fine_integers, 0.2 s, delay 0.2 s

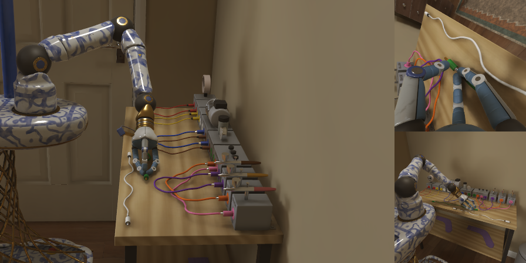R 444 -240 15, -1 -77 -64, 0 64 -77, 15, tips 0 -32 146, 0 1 149, -13 0 147. Base. Camera 421 -1585 660, 13 93 -35, 99 -11 6
44449,-23974,1511,-117,-28400,13297,1467,0,-3183,14621,30,144,14866,-1271,-23,14666,0,0,0

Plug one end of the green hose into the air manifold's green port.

44509,-24026,1401,-98,-28415,13276,1514,0,-3241,14542,-1070,44,14465,-329,187,14423,-9,-1,-1
